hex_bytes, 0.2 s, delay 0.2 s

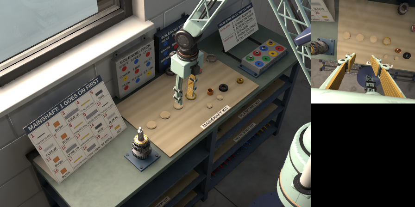R 107 1335 1273, -1 100 -2, 73 2 68, 64. Camera 1531, -1 74 68, 100 2 0

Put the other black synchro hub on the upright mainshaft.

814A4A8BB800800800A36
